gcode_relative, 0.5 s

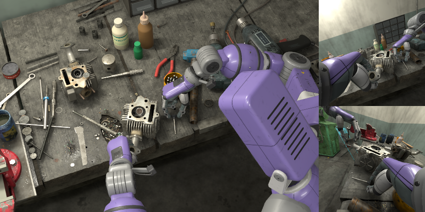R 519 -189 17, -10 33 -94, 88 47 7, 9, tips 15 30 124, 16 64 126, 6 43 74, -10 40 66. L 563 17 80, 0 -44 -90, -72 62 -30, 24, tips 15 -25 124, 21 -65 126, 4 -64 125, -12 -60 122. Camera 105 655 1464, 27 -49 -83, -90 -43 -4

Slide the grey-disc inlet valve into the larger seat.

T1 G91 G1 X0.0 Y0.0 Z0.0 A0.0 B0.0 C0.0 S0.0
T1 M100 (thumb) 0.7 6.9 -0.8
T1 M100 (index) -0.6 -0.9 -0.8
T1 M100 (middle) 0.1 0.1 -4.9
T1 M100 (ring) 0.0 0.6 -4.7
T2 G91 G1 X0.0 Y0.0 Z0.0 A0.0 B0.0 C0.0 S9.5
